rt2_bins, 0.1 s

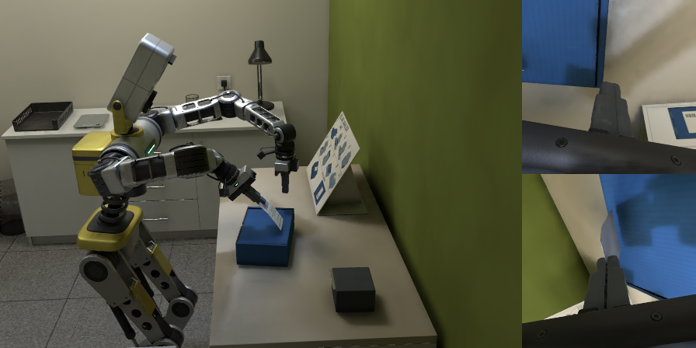R 469 -21 181, 71 8 -70, -71 2 -71, 0. L 537 136 150, 0 0 -100, 17 99 0, 0. Base. Camera 683 -1720 1059, -11 90 -41, 99 11 -3

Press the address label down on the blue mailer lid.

0 128 128 128 128 128 128 255 128 128 128 128 128 128 255 128 128 128
